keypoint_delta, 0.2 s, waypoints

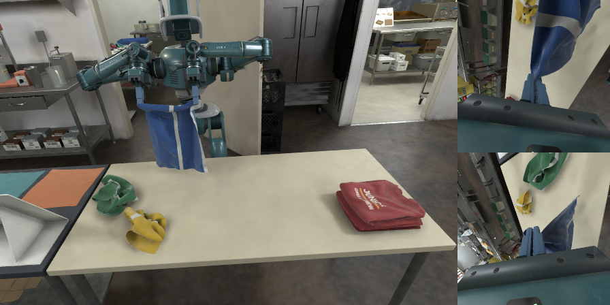R -368 360 964, 2 83 -56, -3 56 83, 2. L -148 369 973, 2 84 -54, -3 54 84, 4. Base. Camera 1524, -3 53 85, 100 5 0

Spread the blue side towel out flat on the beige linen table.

R505493501498498500499494492 L502494501502499499502493492 B500500500
